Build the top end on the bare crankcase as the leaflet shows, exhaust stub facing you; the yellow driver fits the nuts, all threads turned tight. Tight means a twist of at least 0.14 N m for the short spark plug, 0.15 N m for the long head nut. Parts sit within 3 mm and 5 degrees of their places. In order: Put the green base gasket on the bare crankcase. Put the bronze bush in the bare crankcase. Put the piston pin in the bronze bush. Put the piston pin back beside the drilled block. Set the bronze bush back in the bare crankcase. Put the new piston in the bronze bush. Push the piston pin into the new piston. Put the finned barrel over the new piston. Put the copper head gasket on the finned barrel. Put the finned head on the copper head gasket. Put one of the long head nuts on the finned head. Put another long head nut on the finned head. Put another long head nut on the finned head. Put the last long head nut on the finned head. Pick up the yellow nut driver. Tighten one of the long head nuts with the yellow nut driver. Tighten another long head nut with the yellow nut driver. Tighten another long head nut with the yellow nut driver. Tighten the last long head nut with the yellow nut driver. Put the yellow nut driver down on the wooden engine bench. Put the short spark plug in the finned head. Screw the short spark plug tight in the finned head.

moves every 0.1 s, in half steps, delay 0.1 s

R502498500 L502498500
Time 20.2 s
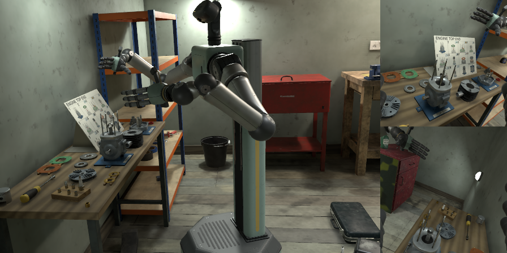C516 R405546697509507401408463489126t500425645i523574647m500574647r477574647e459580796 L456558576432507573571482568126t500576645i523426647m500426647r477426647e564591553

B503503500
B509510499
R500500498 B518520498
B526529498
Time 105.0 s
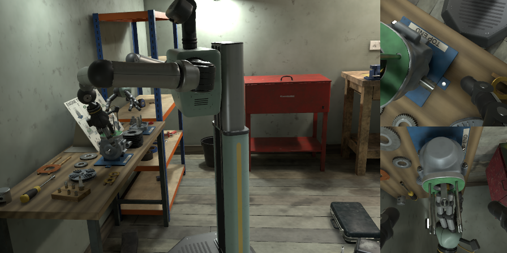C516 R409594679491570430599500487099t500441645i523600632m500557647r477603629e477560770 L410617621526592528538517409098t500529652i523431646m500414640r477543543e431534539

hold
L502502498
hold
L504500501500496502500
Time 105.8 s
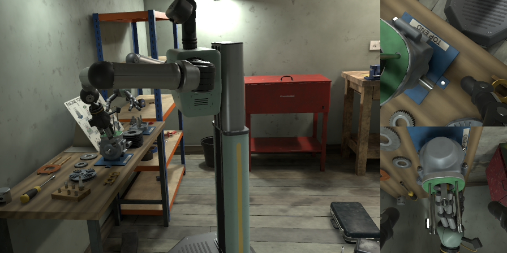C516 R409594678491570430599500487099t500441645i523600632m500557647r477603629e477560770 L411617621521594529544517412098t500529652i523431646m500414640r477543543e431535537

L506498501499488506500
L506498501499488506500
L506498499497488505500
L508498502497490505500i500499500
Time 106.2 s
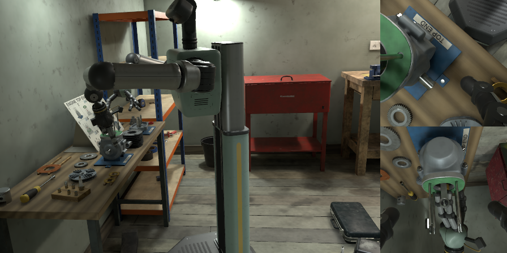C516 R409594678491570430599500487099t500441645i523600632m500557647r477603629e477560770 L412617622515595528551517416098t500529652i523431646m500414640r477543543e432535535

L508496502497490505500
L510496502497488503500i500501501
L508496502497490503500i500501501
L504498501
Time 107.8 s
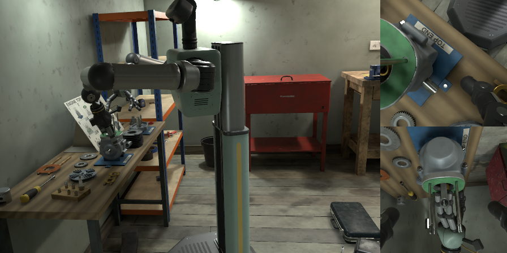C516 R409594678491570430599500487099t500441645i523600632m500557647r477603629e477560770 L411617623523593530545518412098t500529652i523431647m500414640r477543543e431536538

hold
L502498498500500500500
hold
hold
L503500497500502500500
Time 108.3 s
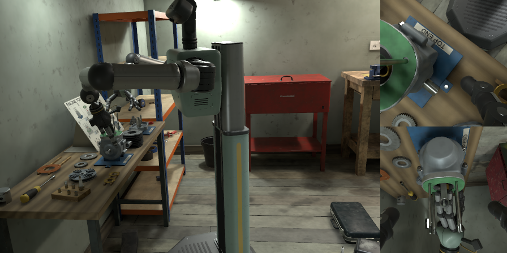C516 R409594678491570430599500487099t500441645i523600632m500557647r477603629e477560770 L411617623523592530544518412098t500529652i523431647m500414640r477543543e431536538

L501500494500504500500
L499498494500504500500
L499498494500504500500
L501500494500504500500
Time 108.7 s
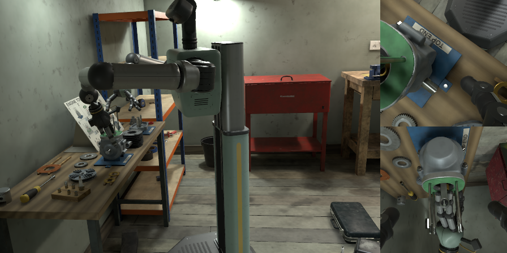C516 R409594678491570430599500487099t500441645i523600632m500557647r477603629e477560770 L410617622525592529541518411098t500529652i523431647m500414640r477543543e431536538

L501500494500504500500
L501500494500504500500
L501500494
L501500496500502500500
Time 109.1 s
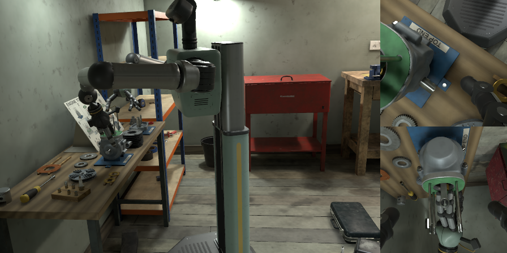C516 R409594678491570430599500487099t500441645i523600632m500557647r477603629e477560770 L410618621525592529539517410098t500529652i523431647m500414640r477543543e431536538

L501502496
L503500497500498502500
L505498497500494502500i500501500
L506498499497494503500
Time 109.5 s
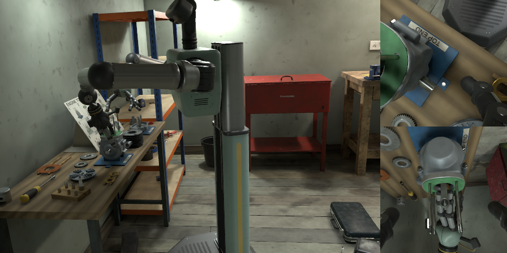C516 R409594678491570430599500487099t500441645i523600632m500557647r477603629e477560770 L410618621524593529540517410098t500529652i523430646m500414640r477543543e431536538

L506498501497494503500e500494500
L504498501499492504500
L504500501499492504500i500501501
L506500499499494504500
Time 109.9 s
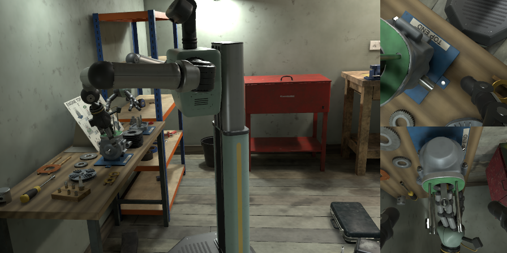C516 R409594678491570430599500487099t500441645i523600632m500557647r477603629e477560770 L411618622520594529544518412098t500529652i523431646m500414640r477543543e431535537

L506498499497492503500
L504498501497492503500
L504500501497492503500i500502500
L504500501499492504500i500501500
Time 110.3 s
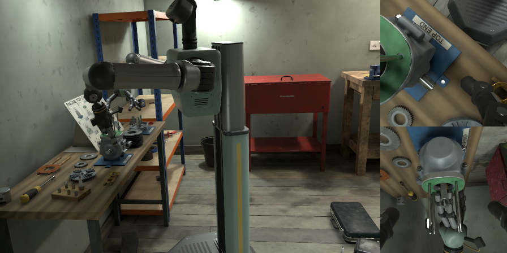C516 R409594678491570430599500487099t500441645i523600632m500557647r477603629e477560770 L411618622516594529549518415098t500529652i523431647m500414640r477543543e432535536

L504500499499494504500i500500499
L504500499498496502500
hold
hold
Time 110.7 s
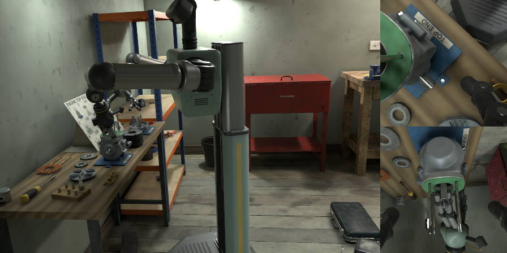C516 R409594678491570430599500487099t500441645i523600632m500557647r477603629e477560770 L412618622514595528551518416098t500529652i523430646m500414640r477543543e432536535

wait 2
L502498498
L502496498
hold
L502496498500502500500
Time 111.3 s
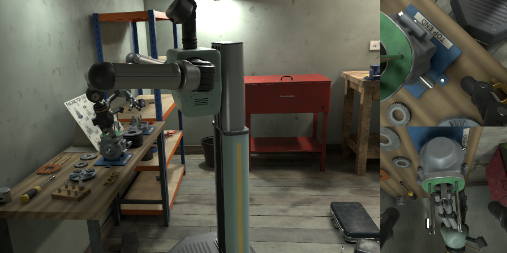C516 R409594678491570430599500487099t500441645i523600632m500557647r477603629e477560770 L412617622514595528551517416098t500529652i523431646m500414640r477543543e432535535

L502496500502504498500
L502496500503506497500
L500498500501506496500
L500498500501506496500
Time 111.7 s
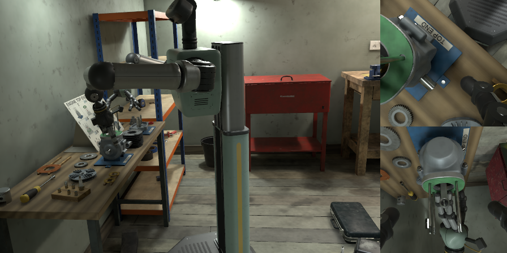C516 R409594678491570430599500487099t500441645i523600632m500557647r477603629e477560770 L411617622517594529548517414098t500529652i523431646m500414640r477543543e432535536

L500500502503506497500
L500500502503504497500
L502502502503504497500
L502502502503504497500
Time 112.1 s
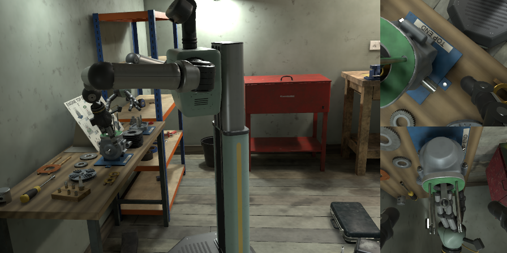C516 R409594678491570430599500487099t500441645i523600632m500557647r477603629e477560770 L411617623521593530546517413098t500529652i523431646m500414640r477543543e431536537

L502502502503504497500
L502500502
L502500500500502498500
L502498498i500500499
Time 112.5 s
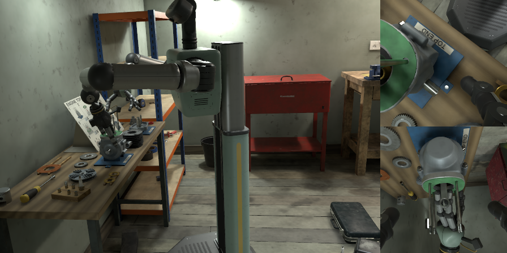C516 R409594678491570430599500487099t500441645i523600632m500557647r477603629e477560770 L411618624524592530544518412098t500529652i523431646m500414640r477543543e431536538

hold
hold
Lm500498499
Li500499500
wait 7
L502500498i500500499
L502502498
hold
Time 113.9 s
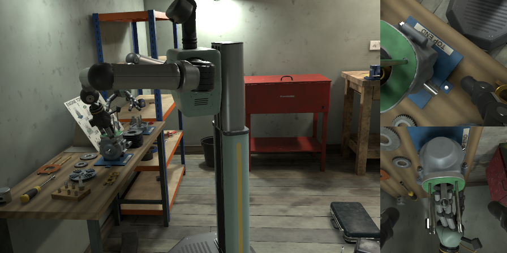C516 R409594678491570430599500487099t500441645i523600632m500557647r477603629e477560770 L411618624524592530544518412099t500529652i523432645m500412640r477543543e431536538

L504502501
L504502501
L502502500
L502502498i500499500
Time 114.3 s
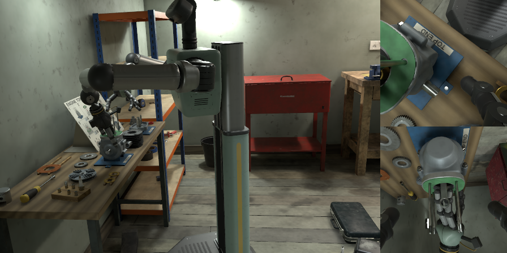C516 R409594678491570430599500487099t500441645i523600632m500557647r477603629e477560770 L411619624524592530544518412099t500529652i523432645m500412640r477543543e430537538

hold
L502500498
L502500500
hold
L502500498
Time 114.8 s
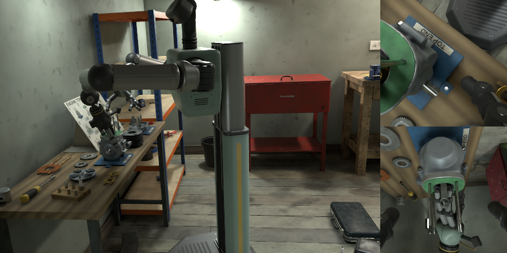C516 R409594678491570430599500487099t500441645i523600632m500557647r477603629e477560770 L411619624524592530544518412099t500529652i523432645m500412640r477543543e430537539

L500500498
hold
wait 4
L504500499500498500500
hold
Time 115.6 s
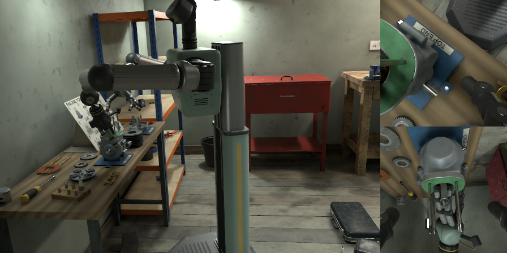C516 R409594678491570430599500487099t500441645i523600632m500557647r477603629e477560770 L411619624524592530544517412099t500529652i523432645m500412640r477543543e430537539

hold
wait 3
Lm500506503
hold
hold
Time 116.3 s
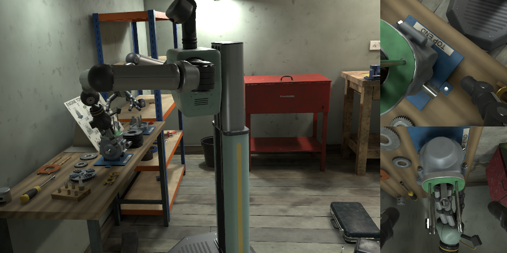C516 R409594678491570430599500487099t500441645i523600632m500557647r477603629e477560770 L411619624524592530545517412096t500529652i523432645m500415641r477543543e430538539

Lm500504502
hold
hold
Lm500502502
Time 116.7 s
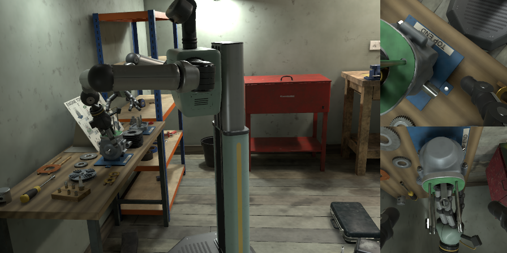C516 R409594678491570430599500487099t500441645i523600632m500557647r477603629e477560770 L411619624524592530545517412095t500529652i523432645m500416642r477543543e430538539

hold
Lm500503502
hold
hold
Lm500501500
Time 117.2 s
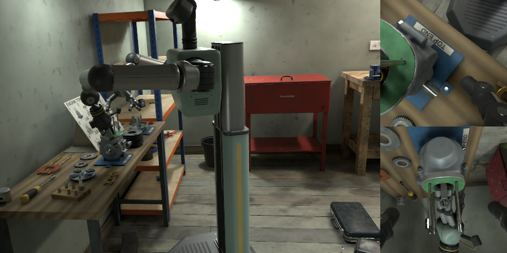C516 R409594678491570430599500487099t500441645i523600632m500557647r477603629e477560770 L411619624524592530545518412095t500529652i523432645m500417642r477543543e430538538

hold
hold
Lm500503502
Lm500506503
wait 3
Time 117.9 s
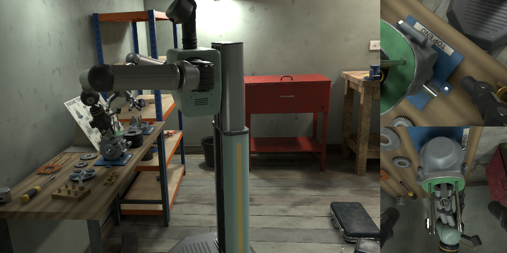C516 R409594678491570430599500487099t500441645i523600632m500557647r477603629e477560770 L411619624524592531545518412093t500529652i523432645m500419643r477543543e430538538

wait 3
L502498498
hold
L502496498
hold
L502496498
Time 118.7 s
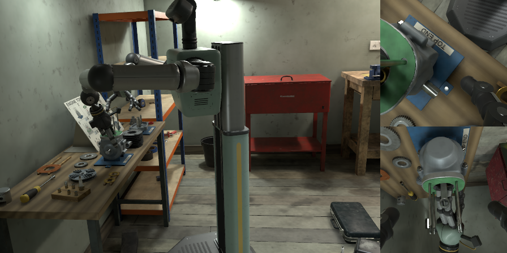C516 R409594678491570430599500487099t500441645i523600632m500557647r477603629e477560770 L411619624524592530545517412092t500529652i523432645m500419644r477543543e430537539

L502496498500500498500
L502496498
L502496498500500500500
hold
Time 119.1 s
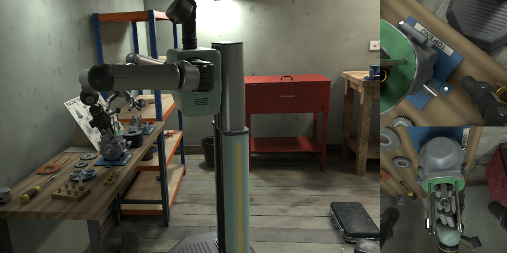C516 R409594678491570430599500487099t500441645i523600632m500557647r477603629e477560770 L411619624524592530545517412092t500529652i523433645m500420644r477543543e430537539

hold
hold
Lm500494497
hold
hold
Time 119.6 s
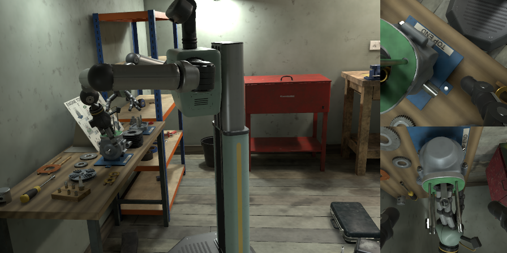C516 R409594678491570430599500487099t500441645i523600632m500557647r477603629e477560770 L411619624524592530545517412094t500529652i523433645m500418643r477543543e430537539

Lm500496498
Lm500498499
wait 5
L501498496501502504500
L501498494503502507500
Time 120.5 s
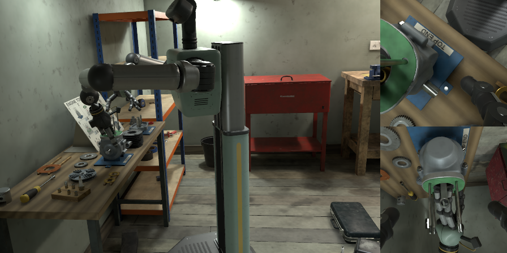C516 R409594678491570430599500487099t500441645i523600632m500557647r477603629e477560770 L411619624524592530544518412099t500529652i523432645m500413641r477543543e430537538

L501498494505502507500
L499498494505504507500
L497498493502504509500
L497500493502504511500
